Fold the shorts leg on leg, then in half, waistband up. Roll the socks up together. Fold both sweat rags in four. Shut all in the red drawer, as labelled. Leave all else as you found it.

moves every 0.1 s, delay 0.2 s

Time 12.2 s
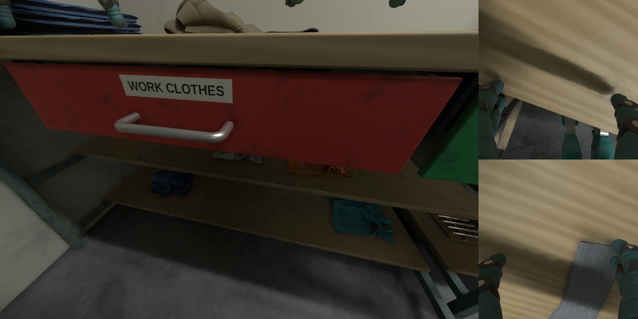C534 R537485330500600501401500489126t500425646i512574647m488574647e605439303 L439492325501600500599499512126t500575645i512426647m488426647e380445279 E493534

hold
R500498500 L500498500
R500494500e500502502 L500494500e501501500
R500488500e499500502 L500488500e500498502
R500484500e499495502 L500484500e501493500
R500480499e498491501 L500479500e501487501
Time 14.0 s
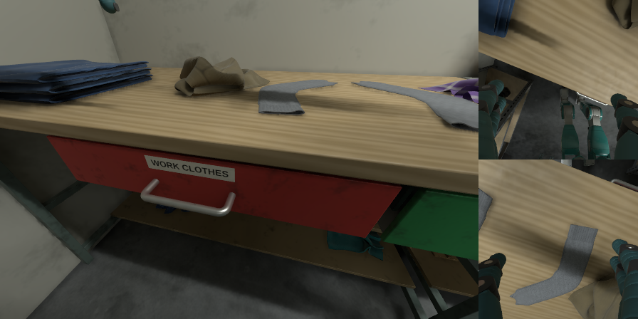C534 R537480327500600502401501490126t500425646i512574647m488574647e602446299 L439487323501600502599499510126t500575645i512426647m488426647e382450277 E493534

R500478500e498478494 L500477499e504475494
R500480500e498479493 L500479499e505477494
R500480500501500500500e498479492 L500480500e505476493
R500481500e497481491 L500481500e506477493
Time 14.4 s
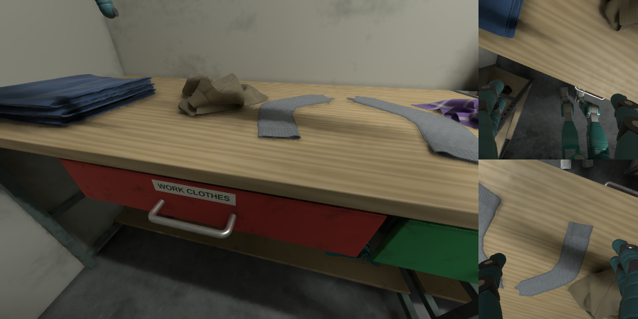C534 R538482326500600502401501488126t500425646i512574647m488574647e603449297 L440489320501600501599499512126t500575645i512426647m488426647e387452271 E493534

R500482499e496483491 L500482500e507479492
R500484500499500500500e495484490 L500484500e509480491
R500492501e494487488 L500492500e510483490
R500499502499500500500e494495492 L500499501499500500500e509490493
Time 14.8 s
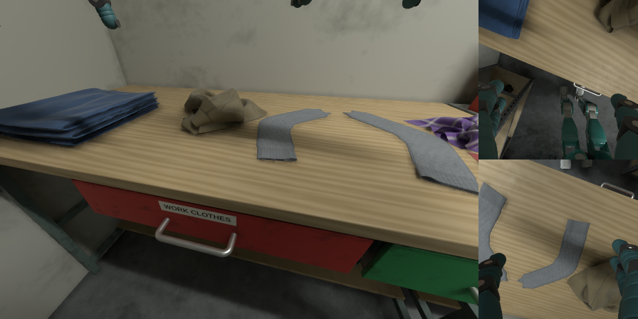C534 R538485323500600503400500490126t500425646i512574647m488574647e601452289 L440492320501600502600499510126t500575645i512426647m488426647e388453269 E493534

R500504501499500500500e496503498 L500504501498500500500
L500507501
R500498501500500500500
hold
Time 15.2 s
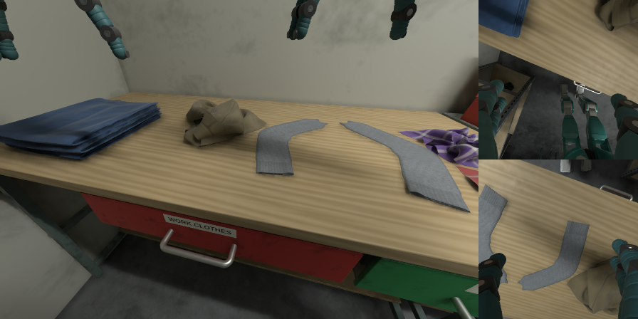C534 R537491320500600500400500490126t500425646i512574647m488574647e597455283 L439498316501600499599499510126t500575645i512426647m488426647e391454262 E493534

hold
E497500
E479500
E448499
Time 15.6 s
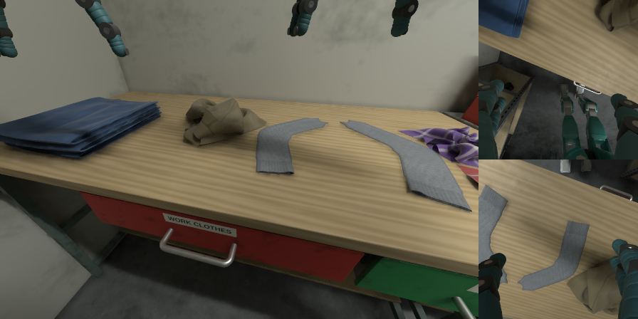C534 R537493322500600500401500490126t500425646i512574647m488574647e597458285 L439501318501600499599499511126t500575645i512426647m488426647e390458264 E493534

E415499
E392499
E386499
E400499
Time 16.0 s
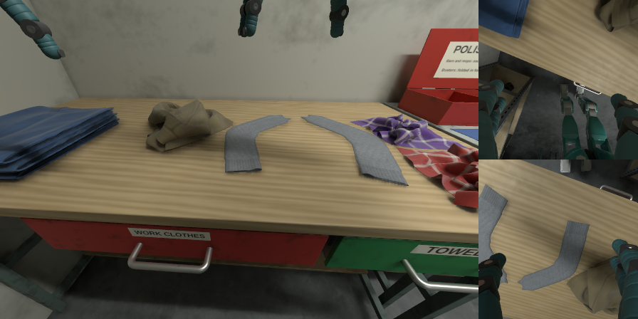C535 R519494328500600501404500472126t500425646i512574647m488574647e585459303 L424502306501600500596499529126t500575645i512426647m488426647e386459244 E480534

E432499
hold
hold
hold
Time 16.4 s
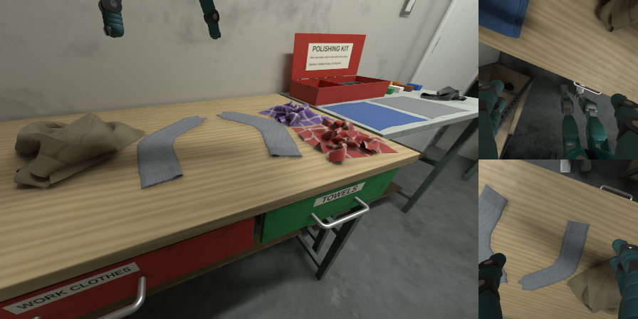C534 R475494329500600501425500434126t500425646i512574647m488574647e545459334 L397501269501600500575499566126t500575645i512426647m488426647e390459196 E457534

hold
hold
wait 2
B502500494
B506499481
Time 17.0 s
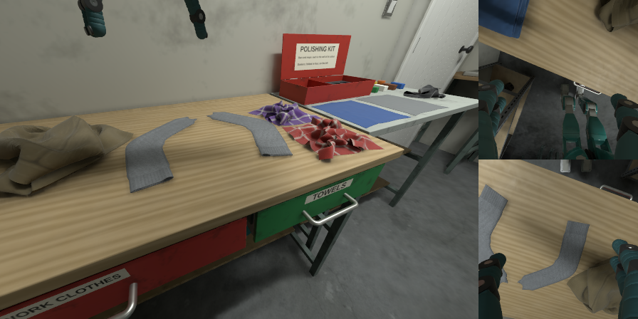C534 R470493327500600501429500430126t500425646i512574647m488574647e540458336 L396500263501600500571499570126t500575645i512426647m488426647e392457190 E455534

B512497464
B517496449
B520495439
B522495434
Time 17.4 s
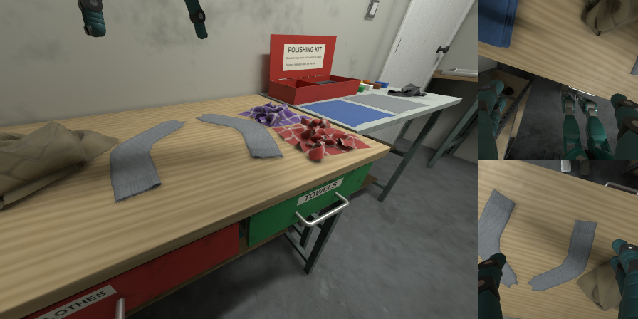C533 R472493329500600501427501432126t500425646i512574647m488574647e540458336 L397500267501600500573499569126t500575645i512426647m488426647e392457191 E455534

B522495434
B520495439
B516496449
B512497463
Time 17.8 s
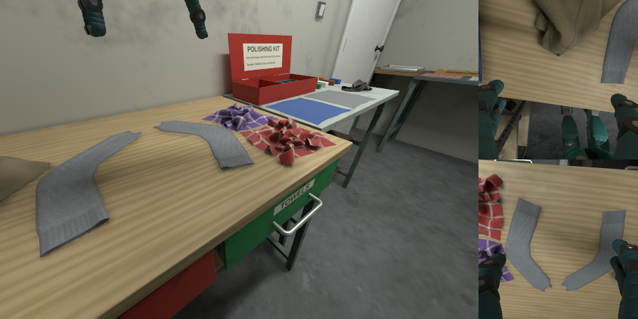C534 R470493331500600501427500431126t500425646i512574647m488574647e538458338 L394500268501600500572499569126t500575645i512426647m488426647e390457191 E455534

B506498480
hold
hold
hold
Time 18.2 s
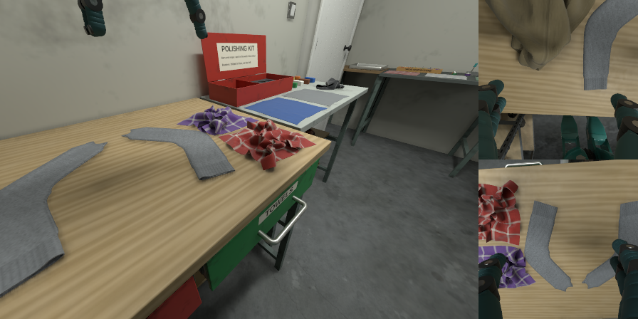C534 R470493326500600500429500429126t500425646i512574647m488574647e540458335 L397500261501600500571499571126t500575645i512426647m488426647e393457187 E455534

hold
hold
hold
hold
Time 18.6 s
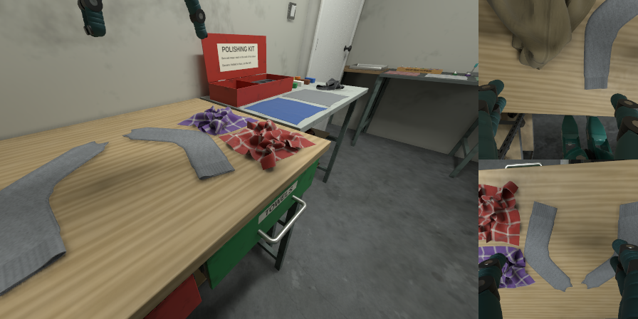C534 R472494326500600501429500430126t500425646i512574647m488574647e542459335 L398501262501600500571499570126t500575645i512426647m488426647e394458189 E455534

E502501
L500500500 E518505
E547512
E582520
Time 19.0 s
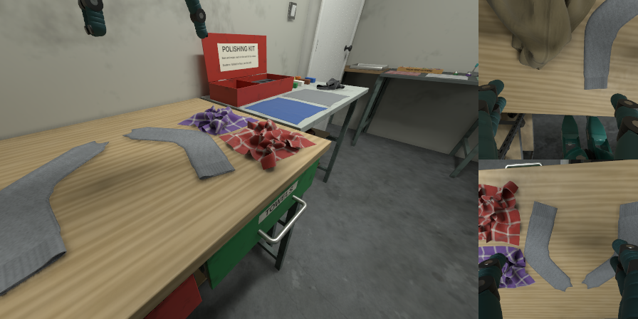C534 R472494326500600501429500430126t500425646i512574647m488574647e542459335 L398501262501600500571499570126t500575645i512426647m488426647e394458189 E455534

R500500500 E610527
E623530
E619529
E599524
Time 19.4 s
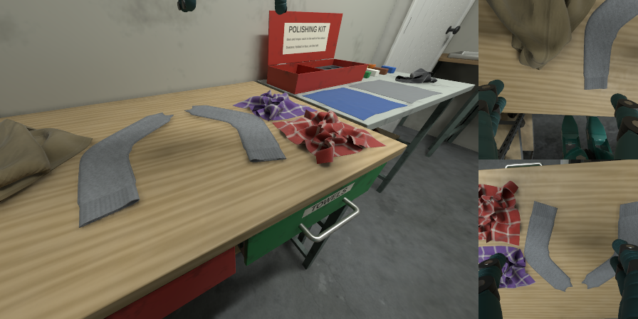C538 R501493331500600501412500453126t500425646i512574647m488574647e570458320 L411500291501600500588499547126t500575645i512426647m488426647e387458222 E475539

E565516
hold
hold
hold
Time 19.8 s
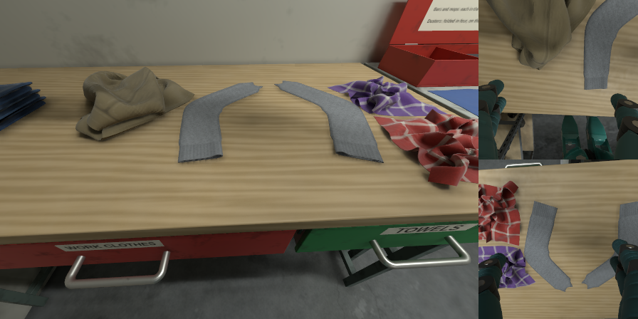C544 R544489323500600501400500496126t500425646i512574647m488574647e602454282 L446496325501600500600499504126t500575645i512426647m488426647e394454274 E499545

hold
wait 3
B507500500
B521500500
B534500500
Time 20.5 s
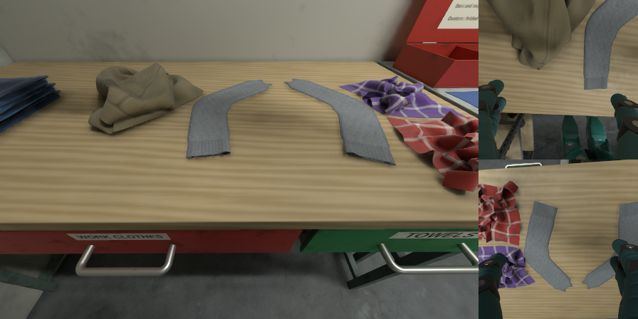C545 R548489321500600501400500501126t500425646i512574647m488574647e604454278 L451496328501600500600499499126t500575645i512426647m488426647e396453280 E500545

B537500500
B528500500
B512500500
hold
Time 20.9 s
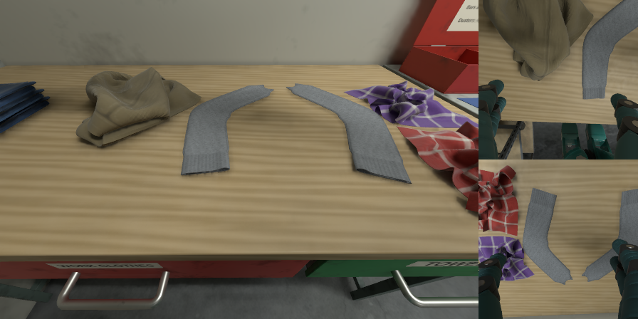C545 R552491322500600500400500501126t500425646i512574647m488574647e607456279 L454498329501600499600499500126t500575645i512426647m488426647e399455280 E500545

hold
hold
hold
hold
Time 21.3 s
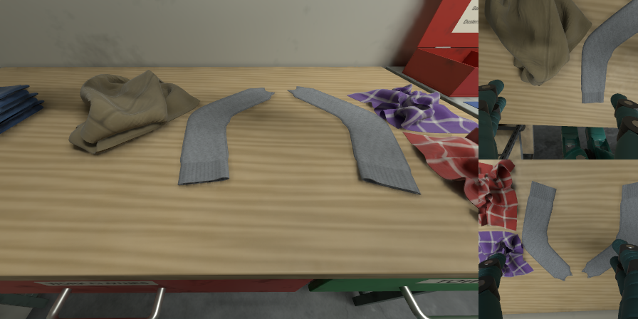C545 R551486321500600501400500501126t500425646i512574647m488574647e607451279 L453493328501600500600499500126t500575645i512426647m488426647e399451280 E500545

hold
hold
hold
hold
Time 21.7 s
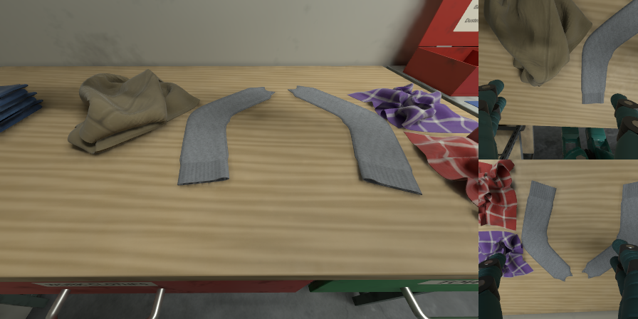C545 R551486322500600501400500501126t500425646i512574647m488574647e607451279 L453493329501600500600499500126t500575645i512426647m488426647e399451280 E500545

R500499500 L500499500
R500497499 L500497499
Re502503504 Le498503504
R500499500e503508508 L500499500e496508507
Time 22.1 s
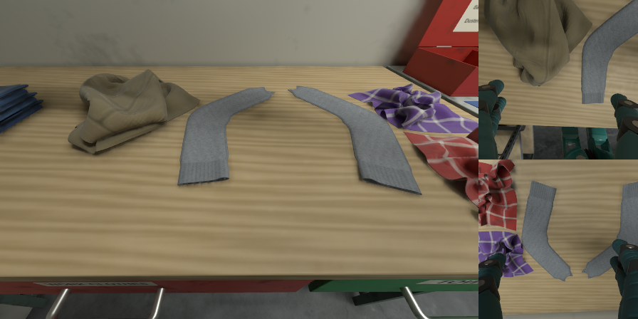C545 R551486322500600500400500501126t500425646i512574647m488574647e607451279 L453493329501600499600499500126t500575645i512426647m488426647e399451280 E500545

R500500501500500500500e503512511 L500501501500500500500e495512510
Re502510511 Le496510509
R500497499e501513512 Le497513510
Re500514512 Le498515511
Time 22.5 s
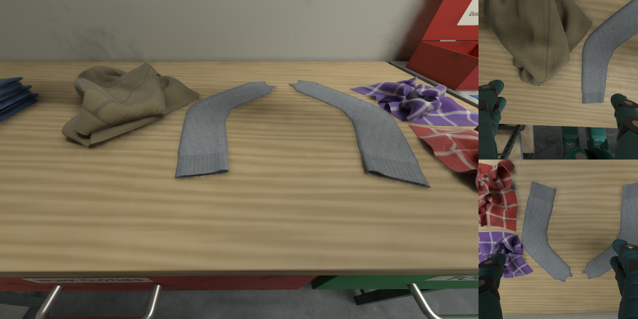C545 R548485320500600501400500501126t500425646i512574647m488574647e605453280 L450492327501600500600499500126t500575645i512426647m488426647e395452281 E500545

Re499512511 L500498499e499516511
R500498500e500506508 L500498500e501515510
R500499500e500502505 L500499500e502514509
Re500501503 Le502513507
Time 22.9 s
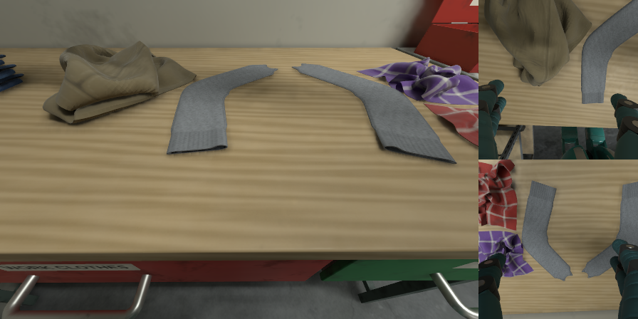C545 R548470323500600501400500500126t500425646i512574647m488574647e605445288 L450477329501600500600499500126t500575645i512426647m488426647e393445287 E500545

R500500500e500501502 L500500500e503511506
Re499501501 L500501500e503509505
Re500501501 Le502506504
R500502500 L500502500
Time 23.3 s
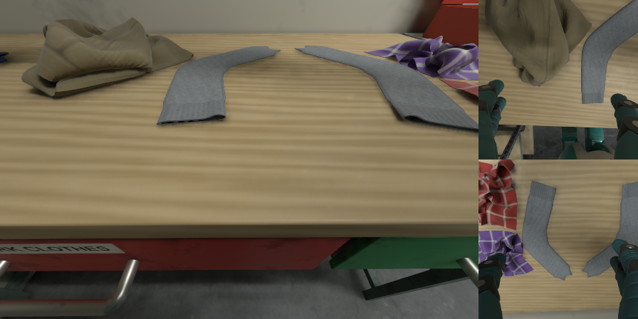C545 R550462323500600501400500502126t500425646i512574647m488574647e607438288 L452469331501600500600499499126t500575645i512426647m488426647e396443292 E500545

hold
hold
hold
hold
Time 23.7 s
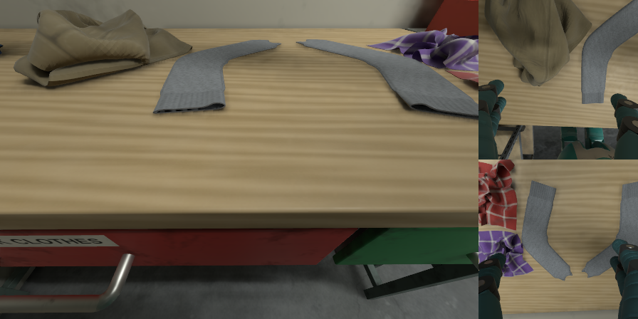C545 R551460321500600501400500502126t500425646i512574647m488574647e608436287 L453467329501600500600499498126t500575645i512426647m488426647e397442292 E500545

hold
E500495
E500476
E500445
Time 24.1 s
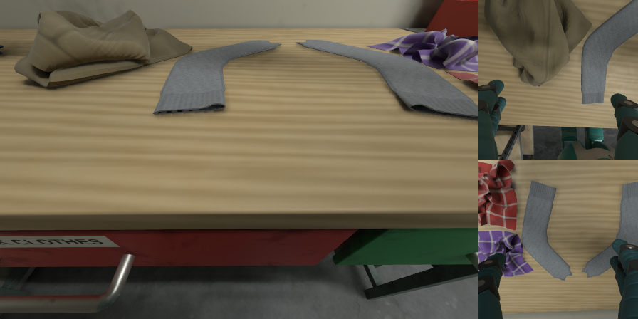C545 R551461321500600501400500502126t500425646i512574647m488574647e608436287 L453468329501600500600499498126t500575645i512426647m488426647e397442292 E500545

E500416
E500402
E500408
E500435
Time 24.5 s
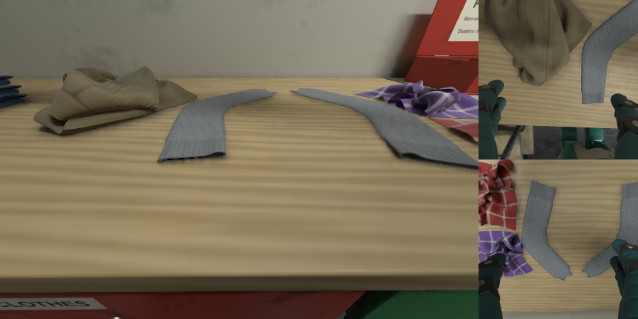C534 R551463322500600501400500500126t500425646i512574647m488574647e608438288 L453470329501600500600499500126t500575645i512426647m488426647e397445291 E500531

hold
hold
hold
hold
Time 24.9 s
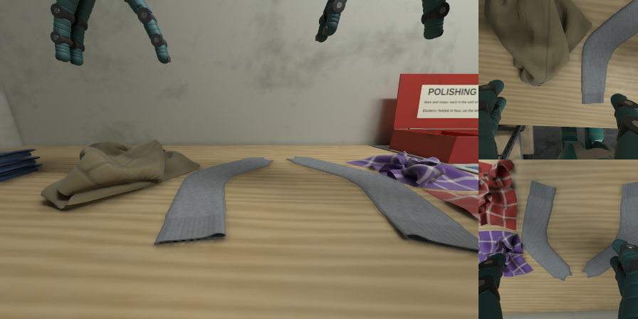C516 R548474321500600501400500500126t500425646i512574647m488574647e606449288 L451481328501600500600499500126t500575645i512426647m488426647e395455290 E500515

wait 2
R497502505500501500500t500501500i500499500m500499500 L503500497t500498500i500502500m500502500
R494504509500502500500t500510500i500490500m500490500e494496503 L507500494t500490500i500510500m500510500e500494499
R490506514500503500500t500512500i500488500m500488500e491492504 L510501490t500488500i500512500m500512500e499490498
R488508517501503500500t500511500i500489500m500489500e489492505 L512502487t500489500i500511500m500511500e499489497
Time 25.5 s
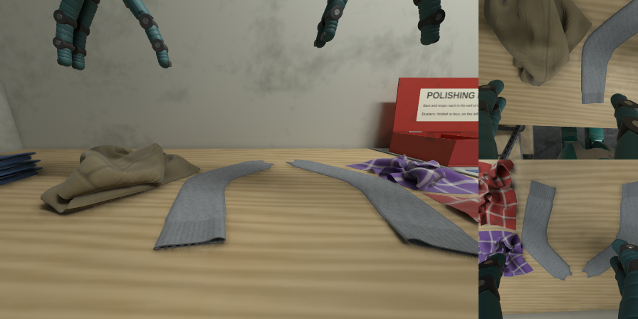C515 R548474322500600501400500501126t500425646i512573647m488573647e605450288 L451481327501600500600499500126t500575646i512426647m488426647e395456290 E500515

R486509519502503500500t500508499i500490499m500490499e487492506 L513503487t500492500i500511500m500511500e499486496
R486511519501504500500t500506500i500489500m500489500e487493506 L513505487t500494500i500511500m500511500e501488497
R487511519501504500500t500506500i500489500m500489500e487493506 L513505488t500495500i500511500m500511500e503489498
R488511518501504500500t500506500i500488500m500488500e487497507 L513506488t500494500i500511500m500511500e503489498
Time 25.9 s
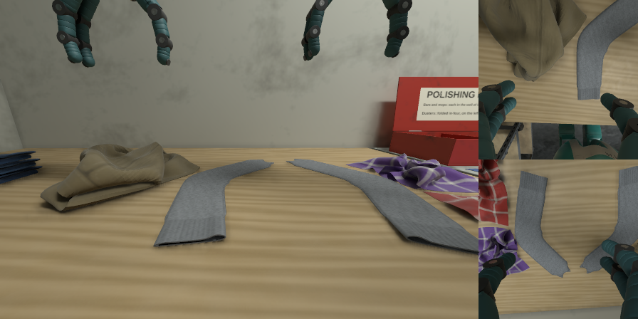C515 R543477329500600502400500505103t500439646i512559647m488559647e600446290 L456481323501600500600499500103t500561646i512441647m488441647e395450289 E500515

R488511517502503500500t500507500i500489500m500489500 L513506488t500493500i500511500m500511500e503489498
R488512516502503500500t500508500i500489500m500489500 L513507488t500492500i500511500m500511500e503494500
R488512516501504499500t500508500i500488500m500488500 L512508489t500492500i500511500m500511500
R489512516501504500500t500509500i500488500m500488500 L512509490t500491500i500512500m500512500
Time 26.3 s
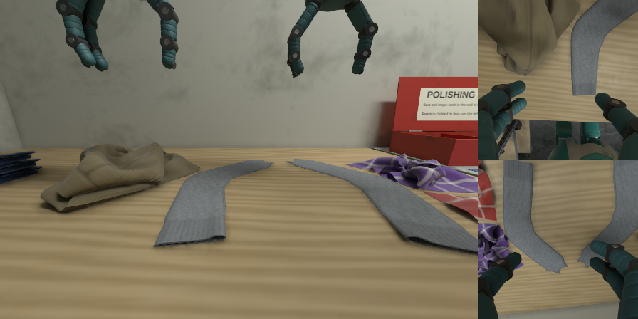C515 R537482337501600503401500511082t500446646i512546647m488546647e594444294 L462484317500600500600500500083t500554646i512454647m488454647e396445288 E500515

R489514516501504500500t500509500i500495500m500495500 L512510490t500491500i500505500m500505500
R490513515501504500500t500509500i500495500m500495500 L512509490t500491500i500505500m500505500
R490513514501503500500t500511500 L512510491t500490500i500503500m500503500
R490513514502503500500t500503499i500496499m500496499 L511511492t500498499i500504499m500504499
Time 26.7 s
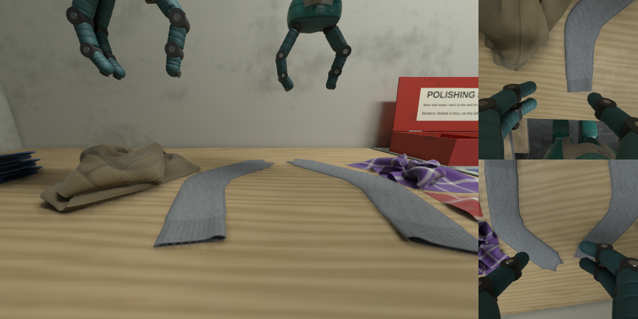C515 R532487344501600504401501517060t500456646i512533647m488533647e588447297 L467487312501600500600499500061t500544646i512466647m488466647e398446289 E500515

R491514514502504500500t500513497i500488497m500488497 L511511492t500487497i500513497m500513497
R492514513501504500500t500502500i500499500m500499500 L511511492t500497500i500501500m500501500
R492514513501504500500t500511498i500493499m500493499 L511511493t500488498i500507499m500507499
R492514512501504500500t500499501i500505501m500505501 L511511494500500500500t500501501i500495501m500495501
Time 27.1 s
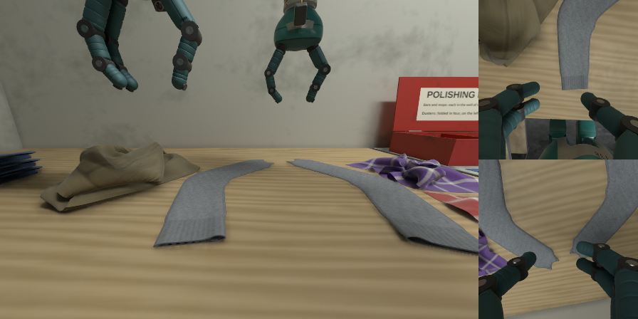C515 R528493350502600506402501522046t500465645i512528646m488528646e582450300 L472492309501600500600499500047t500535645i512471646m488471646e400447291 E500515

R492515512501503500500 L511512494
R493515512501503500500 L510513494
R494515511501503500500 L510513495
R494515510501504500500 L510512495
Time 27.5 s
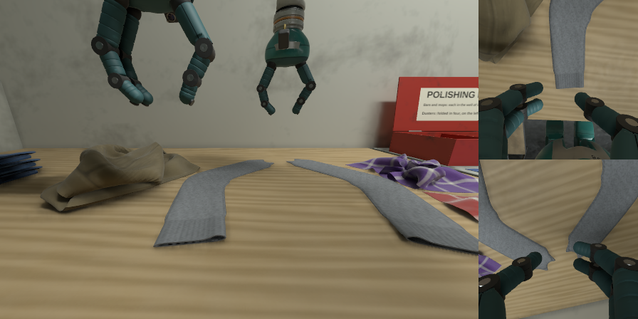C515 R524499356502600507404500528040t500470645i512528646m488528646e577453303 L477497306500600500600500500041t500530645i512472646m488472646e404449294 E500515

R494515510501503500500 L510513496
R495516509501503500500 L510515496
R495517509500503500500 L509517496e507504504
R495518509500503500500 L509519496
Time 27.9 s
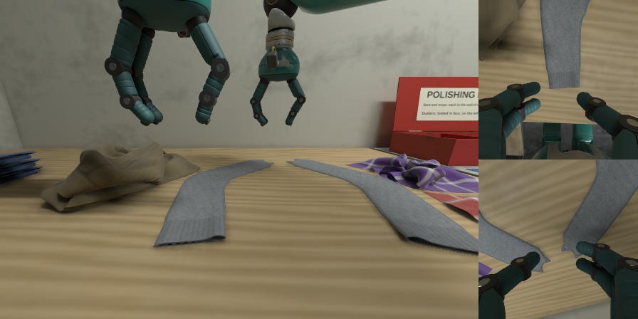C515 R522506361503600507405500532044t500469645i512530646m488530646e572457304 L481503303500600500600500500044t500532645i512470646m488470646e407451296 E500515

R495518509 L509520497
R496519508500502500500 L509521497
R496519508501503500500 L509521497
R496519507501503500500 L508523497
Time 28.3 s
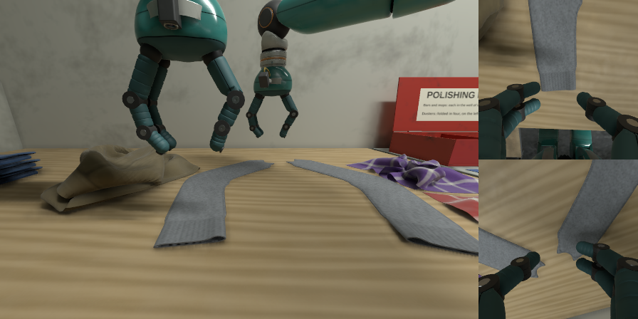C515 R519514364503600507407500536044t500469645i512530646m488530646e568461305 L485511302500600499600500500044t500532645i512470646m488470646e410455298 E500515

R496519507500503500500 L508523498
R497520507500503500500 L508523499
R498517505 L506519499
R499511503500501500500 L504514499
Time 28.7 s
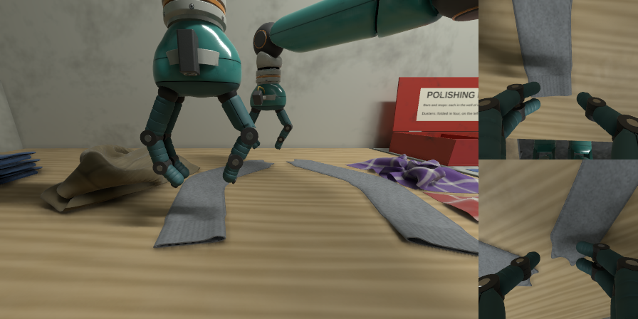C515 R518522368503600507408500540044t500469645i512530646m488530646e563466306 L489521300500600499600500500044t500532645i512470646m488470646e414460301 E500515

R499505501500501500500 L502507499
R500502500
hold
hold
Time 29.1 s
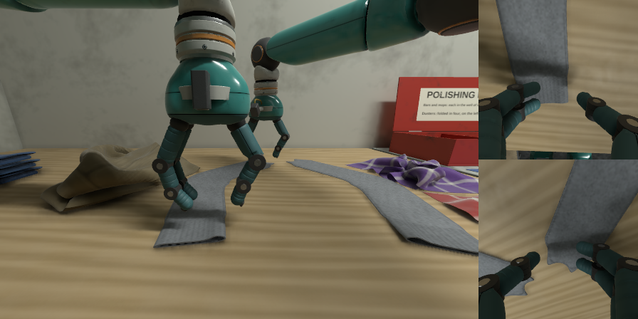C515 R517527369504600507409500542044t500469645i512530646m488530646e561469306 L491527300501600499600499500044t500532645i512470646m488470646e416464302 E500515

R500505501 L500506500501500501500
R500510501499500500500 L500511500
R500513501498500501500 L500514500
R500511501498500501500 L500513500
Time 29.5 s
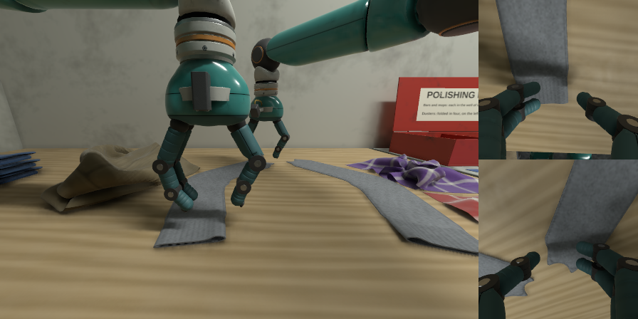C515 R517528369504600507409500542044t500469645i512530646m488530646e561469306 L491528300500600500600500500044t500532645i512470646m488470646e416464302 E500515

R500507500
L500502500
hold
hold
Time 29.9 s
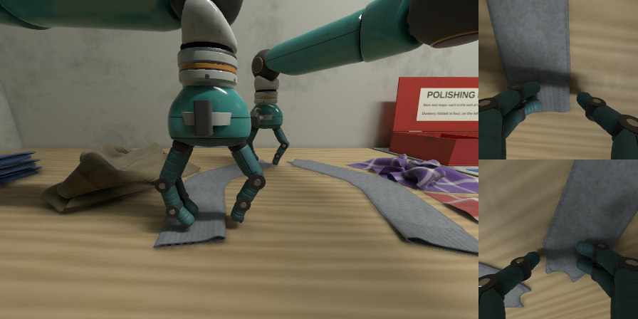C515 R517533370503600505409500542044t500469645i512530646m488530646e559472306 L491533300500600500600500500044t500532645i512470646m488470646e417467302 E500515

R500501500
R500502500 L500501500
R500502500 L500502500
R500502500 L500503500
R500503500 L500503500
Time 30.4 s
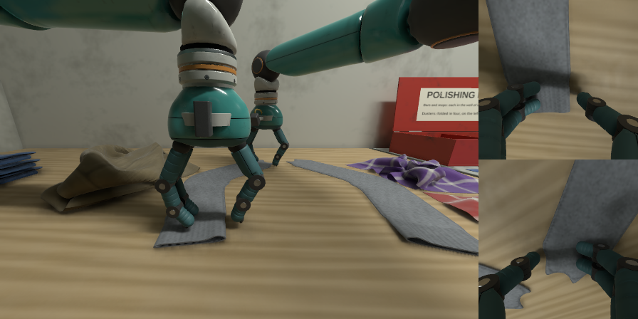C515 R517533370503600505409500542044t500469645i512530646m488530646e559472306 L491533300500600500600500500044t500532645i512470646m488470646e417467302 E500515

R500503500
R500503500 L500502500
Ri500501501 L500503500
R500503500i500502501 L500503500
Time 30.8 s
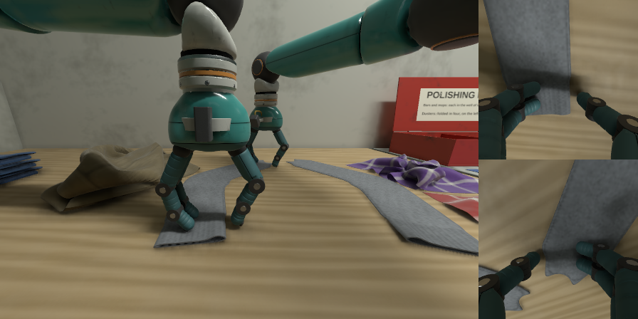C515 R517534370503600505409500542044t500469645i512529646m488530646e559473306 L491534300500600500600500500044t500532645i512470646m488470646e417468302 E500515

L500503500
R501503500 L500503500
Ri500503501m500501500
Ri500503502m500501501 Li500499501m500499501
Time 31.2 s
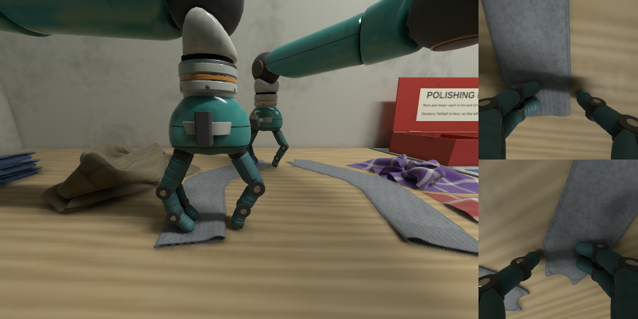C515 R517534370502600505409500542044t500469645i512529646m488530646e559473307 L491535300499600500600501500045t500532645i512470646m488470646e417469302 E500515

hold
Ri500504502m500501501
Rt500504500i500498501m500496500 Lt500496500i500504500m500503500
Ri500495500m500494499 Lt500495500i500505500m500505500
Rt500505500 Lt500495500i500505500
R501503500t500505500i500495500m500495500 Lt500495500i500505500m500504500
Rt500504500i500495500m500496500 L501502500t500495500i500505500m500504500
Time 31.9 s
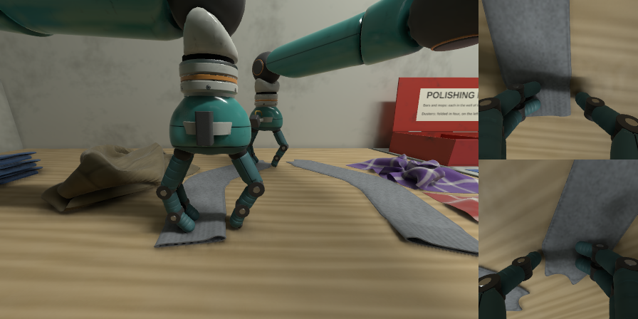C515 R517534370502600505409499542040t500471645i512528647m488528647e559473307 L491535300499600501600501500041t500529645i512471647m488471646e417469302 E500515

Rt500504500m500496500 Lt500495500i500505500m500504500
Rt500504500i500496500m500495500 Lt500495500i500505500m500504500
Rt500504500i500496500m500495500 Lt500495500i500505500m500504500
Rt500504500m500495500 Lt500495500i500504500m500504500
